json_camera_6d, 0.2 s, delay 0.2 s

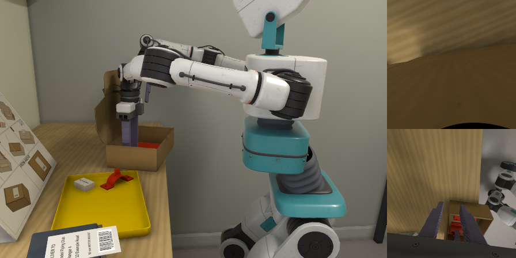R -230 -130 1301, -8 99 -11, 99 6 -13, 38. L -220 65 1038, -4 96 27, 14 -26 96, 64. Base. Camera 1201, 3 -96 -27
{"right": {"position": [-0.230, -0.130, 1.301], "rotation": [0.123, 0.116, 0.986, 0.989, 0.063, -0.131], "gripper": 0.038}, "left": {"position": [-0.220, 0.065, 1.038], "rotation": [-0.989, -0.072, 0.127, 0.141, -0.261, 0.955], "gripper": 0.064}, "base": [0.000, 0.000, 0.000]}

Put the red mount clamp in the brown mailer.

{"right": {"position": [-0.230, -0.130, 1.301], "rotation": [0.123, 0.115, 0.986, 0.989, 0.063, -0.131], "gripper": 0.038}, "left": {"position": [-0.215, 0.016, 0.989], "rotation": [-0.971, -0.098, 0.217, 0.236, -0.248, 0.940], "gripper": 0.064}, "base": [0.000, 0.000, 0.000]}
